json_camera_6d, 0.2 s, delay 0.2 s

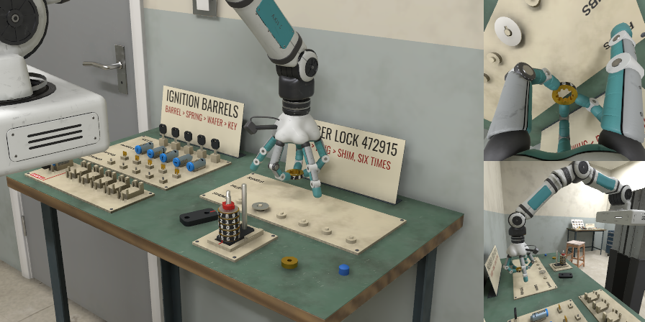R 117 35 1475, 1 93 36, 76 -24 60, 34, tips 0 -25 132, 99 -32 140, 15 21 132, -14 19 132, -96 -31 142. Base. Camera 593, -1 -94 -35
{"arm": {"position": [0.117, 0.035, 1.475], "rotation": [-0.649, -0.263, 0.714, 0.761, -0.241, 0.603], "gripper": 0.034, "thumb": [0.000, -0.025, 0.132], "index": [0.099, -0.032, 0.140], "middle": [0.015, 0.021, 0.132], "ring": [-0.014, 0.019, 0.132], "little": [-0.096, -0.031, 0.142]}, "base": [0.000, 0.000, 0.000]}

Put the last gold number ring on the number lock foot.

{"arm": {"position": [0.101, -0.030, 1.423], "rotation": [-0.755, -0.217, 0.619, 0.656, -0.273, 0.704], "gripper": 0.019, "thumb": [0.000, -0.018, 0.129], "index": [0.095, -0.031, 0.142], "middle": [0.012, 0.015, 0.129], "ring": [-0.011, 0.014, 0.129], "little": [-0.094, -0.030, 0.143]}, "base": [0.000, 0.000, 0.000]}
